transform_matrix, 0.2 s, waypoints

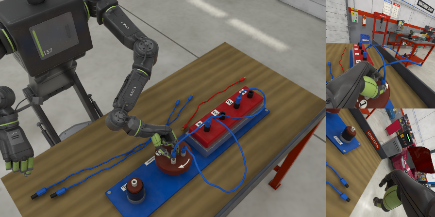R 433 -334 222, 0 -34 -94, 100 2 -1, 19, tips 15 23 124, 15 71 125, 7 43 74, -10 40 66, -21 39 59. L 665 71 151, 74 -2 -67, -12 -99 -10, 2, tips 16 -35 124, 16 -60 126, 7 -45 62, -10 -44 55, -22 -42 50. Base. Camera 1041 -313 1004, -49 44 -76, 67 75 0
right matrix: -0.020 1.000 -0.003 0.433 0.939 0.018 -0.343 -0.334 -0.343 -0.010 -0.939 0.222; gripper: 0.019; thumb: 0.015 0.023 0.124; index: 0.015 0.071 0.125; middle: 0.007 0.043 0.074; ring: -0.010 0.040 0.066; little: -0.021 0.039 0.059
left matrix: 0.660 -0.117 0.742 0.665 -0.154 -0.988 -0.020 0.071 0.735 -0.101 -0.670 0.151; gripper: 0.002; thumb: 0.016 -0.035 0.124; index: 0.016 -0.060 0.126; middle: 0.007 -0.045 0.062; ring: -0.010 -0.044 0.055; little: -0.022 -0.042 0.050
base: 0.000 0.000 0.000

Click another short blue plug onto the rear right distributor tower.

right matrix: -0.021 1.000 -0.003 0.433 0.939 0.018 -0.343 -0.333 -0.343 -0.010 -0.939 0.222; thumb: 0.016 0.022 0.124; middle: 0.006 0.043 0.074; ring: -0.010 0.040 0.065; little: -0.021 0.039 0.060
left matrix: 0.660 -0.117 0.742 0.665 -0.154 -0.988 -0.019 0.072 0.736 -0.101 -0.670 0.144; gripper: 0.000; thumb: 0.016 -0.049 0.120; index: 0.018 -0.045 0.121; middle: 0.007 -0.045 0.063; little: -0.022 -0.042 0.051
